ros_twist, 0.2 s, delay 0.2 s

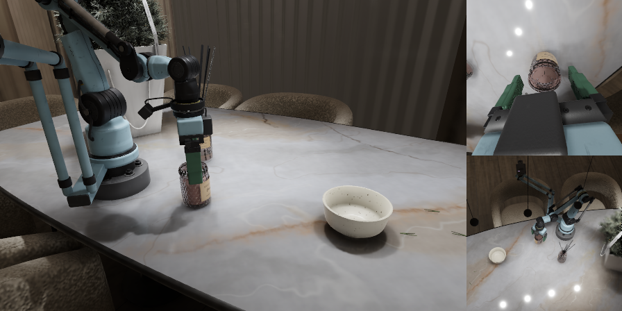R 195 -130 848, 0 0 -100, 0 -100 0, 94. Camera 189 -744 1141, 14 90 -40, 98 -17 -4

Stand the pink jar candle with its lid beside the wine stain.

twist: {linear: {x: 0.000, y: 0.000, z: -0.080}, angular: {x: 0.00, y: 0.00, z: 0.00}}
gripper: {position: 0.094}
